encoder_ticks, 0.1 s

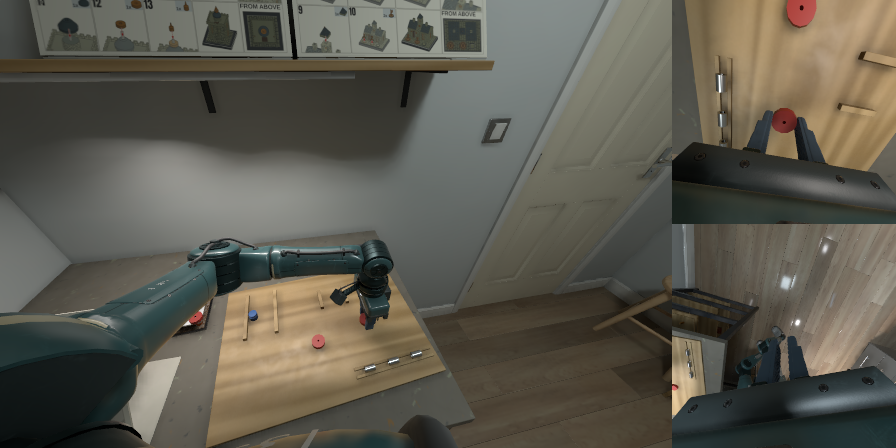R joints 101 102 -86 120 -85 104 -132, 286 -467 280, 0 -1 -100, -50 -86 1, 12. L joints 62 23 -81 90 65 -89 8, 450 64 63, 0 1 -100, 85 53 0, 32. Torso joints 446. Base. Camera 112 29 591, 77 27 -58, 33 -94 0
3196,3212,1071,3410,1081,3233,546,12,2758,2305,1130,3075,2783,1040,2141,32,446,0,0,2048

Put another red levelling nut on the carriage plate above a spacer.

3197,3212,1071,3410,1081,3234,546,12,2779,2374,1165,3109,2821,1012,2125,22,446,0,0,2048
